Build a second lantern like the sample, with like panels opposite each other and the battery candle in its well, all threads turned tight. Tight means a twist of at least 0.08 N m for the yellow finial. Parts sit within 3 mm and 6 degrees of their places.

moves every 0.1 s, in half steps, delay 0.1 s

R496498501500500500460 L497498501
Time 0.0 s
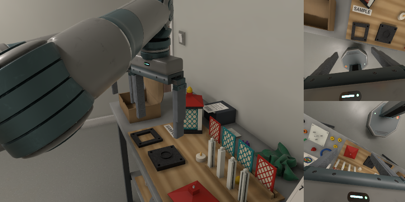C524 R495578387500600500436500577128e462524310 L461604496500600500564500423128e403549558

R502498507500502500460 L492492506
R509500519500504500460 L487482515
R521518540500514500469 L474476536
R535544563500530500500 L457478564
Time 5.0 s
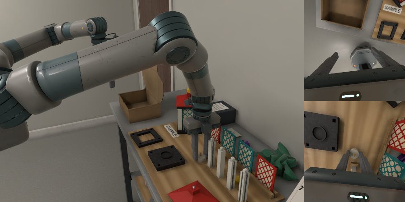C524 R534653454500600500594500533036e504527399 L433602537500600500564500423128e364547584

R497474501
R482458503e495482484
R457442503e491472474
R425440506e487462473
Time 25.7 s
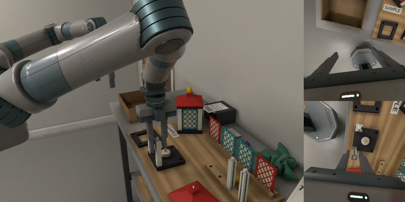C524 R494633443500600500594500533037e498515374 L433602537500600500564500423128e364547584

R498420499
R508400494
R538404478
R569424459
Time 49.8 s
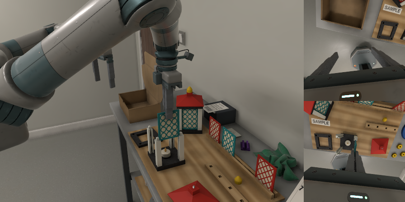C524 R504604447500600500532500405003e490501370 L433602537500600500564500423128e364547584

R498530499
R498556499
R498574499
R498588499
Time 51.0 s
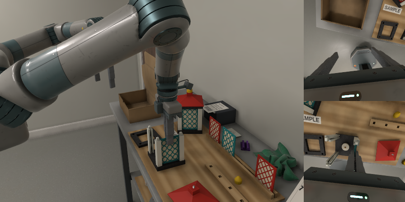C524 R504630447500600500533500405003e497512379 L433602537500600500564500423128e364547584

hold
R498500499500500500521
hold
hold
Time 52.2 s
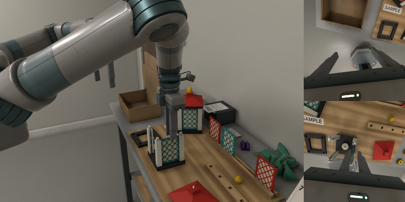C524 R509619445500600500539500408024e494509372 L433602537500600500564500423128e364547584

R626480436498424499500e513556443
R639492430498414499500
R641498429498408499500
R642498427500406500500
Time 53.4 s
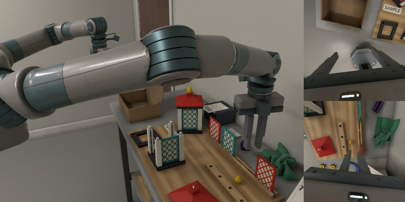C524 R572620415499600500598501519024e503531370 L434602536500600500564500423128e364547584

R546574479499468497500e522540563
R524574491e515522561
R507560498e509508553
R502544501e505502545
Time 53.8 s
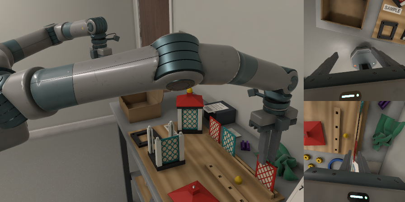C524 R578631413499600500595501533024e505535378 L434602536500600500564500423128e364547584

R498526499e504500535
hold
hold
hold
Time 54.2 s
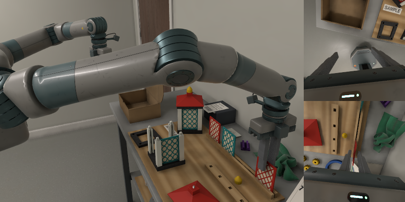C524 R578635413500600500594500533024e506534381 L434602537500600500564500423128e364547584

hold
hold
R497496501501500498476
hold
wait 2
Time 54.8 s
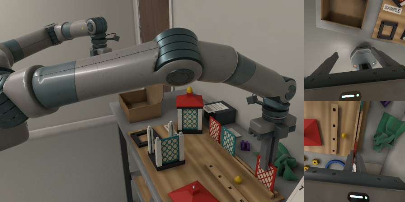C524 R578635413500600500594500533003e505534381 L434602537500600500564500423128e364547584

R496488499
R496470499
R493440502
R488408505
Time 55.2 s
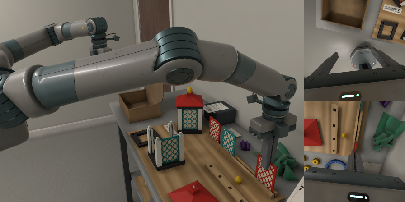C524 R578632413500600500594500533003e505532381 L434602537500600500564500423128e364547584

R469386513
R444378525
R415390539
R390412550
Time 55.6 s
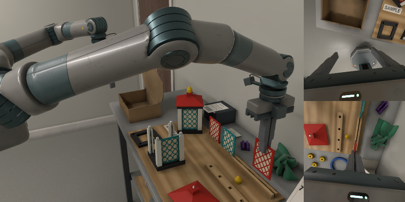C524 R572615416501600500594499533003e500519377 L434602536500600500564500423128e364547584

R373432559
R363448564
R358456565e460436481
R356458566e464448481
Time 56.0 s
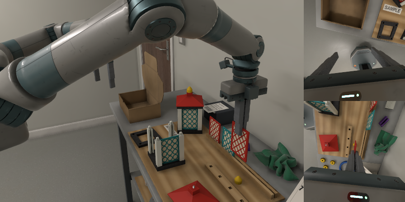C524 R553606425501600500594499533003e493505373 L433602537500600500564500423128e364547584

R356460566e472466477
R356458566e476470482
R358460567e481478486
R358458567e485480495
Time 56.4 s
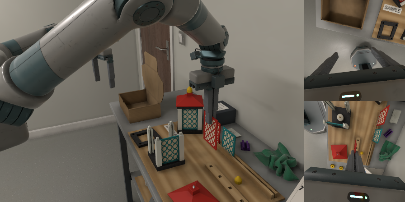C524 R532600434501600500594499533003e488499368 L434602536500600500564500423128e364547584

R358460567e489486501
R357460569e493488508
R360462568e500496513
R365462565e501492523
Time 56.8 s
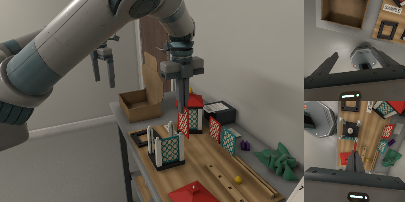C524 R511595444501600500594499533003e486496368 L433602537500600500564500423128e364547584

R375476558e511504526
R392496550e514504536
R417518539e521516534
R444534527e529530528
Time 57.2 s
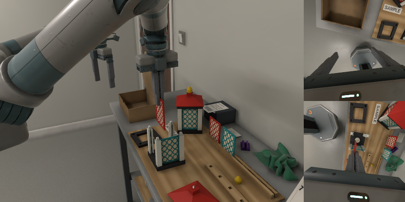C524 R494593452501600500594499533003e487496372 L433602537500600500564500423128e364547584

R468538515e530538518
R484532505
R493522502
hold
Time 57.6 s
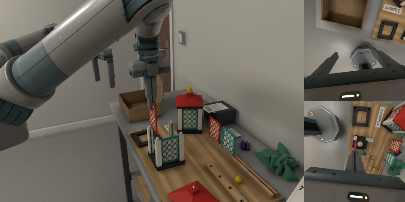C524 R490598454500600500594500533003e490500374 L434602537500600500564500423128e364547584

hold
hold
hold
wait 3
R499498497
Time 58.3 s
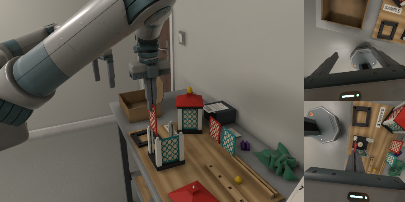C524 R490599454500600500594500533003e490501374 L433602537500600500564500423128e364547584

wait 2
R497500497
R497504497
R494506498
R496510499
R496510499
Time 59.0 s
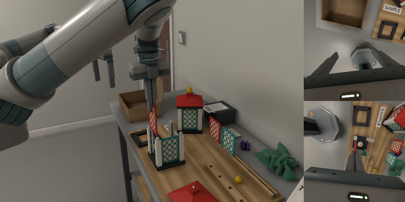C524 R490600453500600500594500533003e490501374 L433602537500600500564500423128e364547584

R498512499
R498512499
R498512499
R498512499
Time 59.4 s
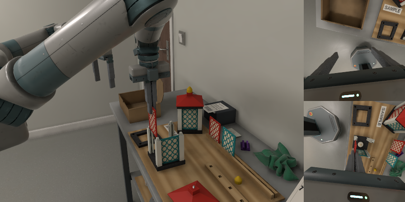C524 R490602453500600500594500533003e491502375 L433602537500600500564500423128e364547584

R498512499
R496510499
hold
hold
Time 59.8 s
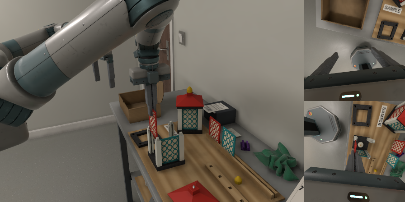C524 R490604453500600500594500533003e492503375 L433602537500600500564500423128e364547584

hold
hold
R498514499
R498530499
R498556499
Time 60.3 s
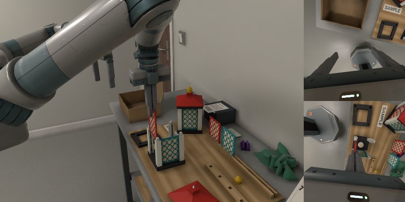C524 R490605453500600500594500533003e492503376 L433602537500600500564500423128e364547584

R497574501
R498588499
R497594501500502500500e531546535
R498590499
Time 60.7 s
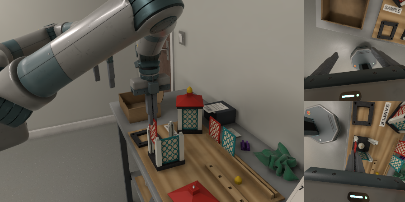C524 R490616454500600500594500533003e495508380 L433602537500600500564500423128e364547584

R496582499
R496562499
R496544499
hold
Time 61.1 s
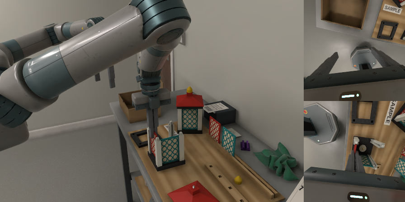C524 R490628454500600500595500532003e498513384 L434602537500600500564500423128e364547584

hold
hold
R498502499
hold
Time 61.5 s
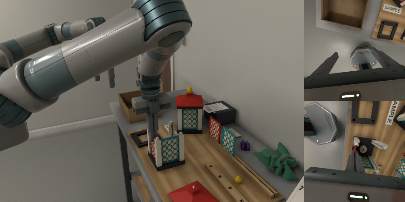C524 R490630454500600500595500532003e499514384 L433602537500600500564500423128e364547584

hold
R498498499
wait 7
R498498499500500500521
hold
